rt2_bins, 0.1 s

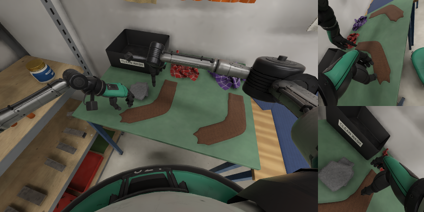R 570 -66 973, 0 0 -100, 97 -23 0, 90, tips 15 -6 125, 21 99 125, 4 99 125, -12 100 122, -28 100 105. L 419 94 959, 0 1 -100, -32 95 0, 30, tips 15 -25 125, 21 -70 125, 4 -70 125, -13 -69 121, -27 -72 109. Base. Head -9 54. Camera 80 -11 1425, 56 -9 -82, -15 -99 0

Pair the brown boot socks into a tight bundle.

0 130 117 126 128 129 126 15 128 128 128 128 128 128 128 128 128 128 128 128 128 128 128 128 128 128 128 128 128 175 128 128 128 128 128 128 128 128 128 128 128 128 128 128 128 128 128 128 128 128
